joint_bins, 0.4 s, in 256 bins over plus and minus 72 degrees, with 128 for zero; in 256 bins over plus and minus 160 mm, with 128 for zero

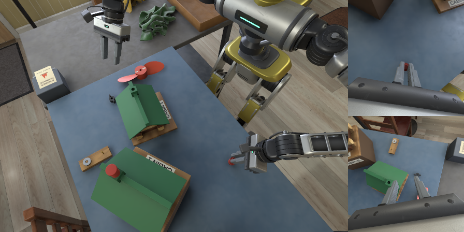R joints 91 66 -70 111 -97 83 30, 489 -278 255, 48 13 -87, 26 -97 0, 42. L joints 64 78 -84 123 -98 48 -14, 387 232 49, 27 -42 -87, -84 -54 0, 11. Torso joints 358. Base. Camera 673 261 771, -31 -37 -88, -72 69 -4

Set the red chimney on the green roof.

127 128 129 130 128 126 133 98 128 130 129 129 131 125 124 1 128 128 128 128
